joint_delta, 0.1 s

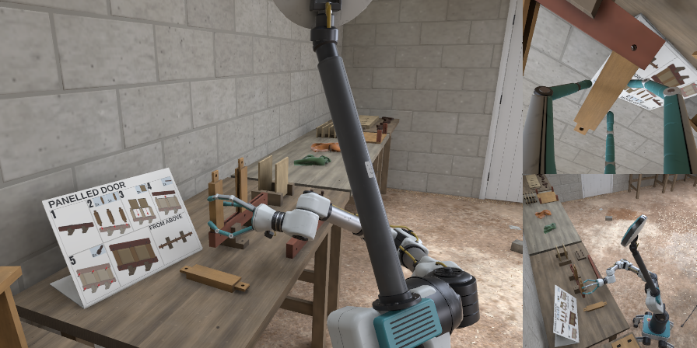R joints 103 37 -56 118 -152 46 141, 788 90 988, 80 60 3, -60 80 -1, 79, tips 0 -46 200, 40 23 200, -39 23 199. Torso joints 55. Base. Camera -296 533 1439, 84 -47 -28, -49 -87 0

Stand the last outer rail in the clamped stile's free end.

R491528512532510505503501t500500500i500500500m500500500
